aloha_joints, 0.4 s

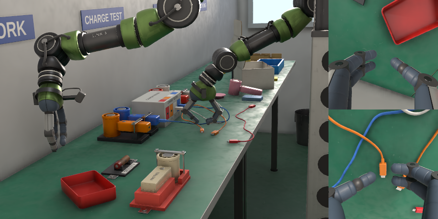R joints -24 -26 92 -6 -23 -172, 304 -126 827, 4 2 -100, -94 -35 -4, 23, tips 0 -20 129, 12 20 130, -12 20 130. L joints 14 20 60 -40 -86 -80, 535 409 917, -1 -1 -100, -34 94 0, 24, tips 0 21 146, 12 -20 146, -12 -21 147. Torso joints 835. Base. Camera -116 1325 1263, 35 -90 -24, -94 -35 -5
[0.250, 0.354, 1.040, -0.692, -1.505, -1.388, 0.19, 0.000, 0.021, 0.146, 0.012, -0.020, 0.146, -0.012, -0.021, 0.147, -0.420, -0.461, 1.601, -0.105, -0.402, -2.999, 0.18, 0.000, -0.020, 0.129, 0.012, 0.020, 0.130, -0.012, 0.020, 0.130, 0.835, 0.000, 0.000, 0.000]

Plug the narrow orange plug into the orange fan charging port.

[0.250, 0.353, 1.041, -0.692, -1.506, -1.388, 0.19, 0.000, 0.021, 0.146, 0.012, -0.019, 0.147, -0.012, -0.020, 0.147, -0.422, -0.418, 1.479, -0.115, -0.323, -2.992, 0.14, 0.000, -0.018, 0.128, 0.012, 0.018, 0.130, -0.012, 0.018, 0.130, 0.835, 0.000, 0.000, 0.000]
